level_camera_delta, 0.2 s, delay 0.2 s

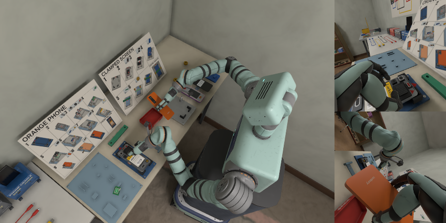R 35 958 620, -52 84 -13, -45 -41 -79, 69, tips 13 -1 104, 17 81 105, 3 81 105. L -107 1031 404, -48 82 32, 56 0 83, 17, tips 14 -19 90, 14 -60 92, 5 -37 63. Base. Camera 1105, 6 85 52, 100 -7 0

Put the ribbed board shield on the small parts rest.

R500500500500500500485t500521499i500484501m500493500 L489507503500500499501t500500500i500500500m500500500 B500500500
